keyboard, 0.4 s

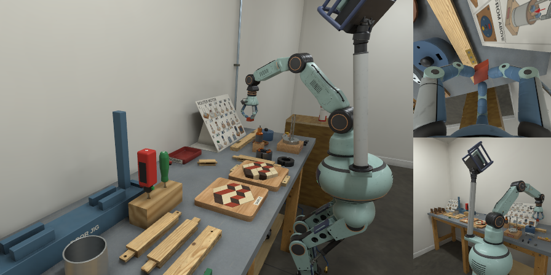R 300 373 1722, 0 100 1, -21 -1 98, 27, tips 0 -23 133, 17 10 132, -17 11 133. Base. Camera 487, 1 29 96, 100 -2 0

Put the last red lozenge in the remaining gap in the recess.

> a28 r29 s104 x15
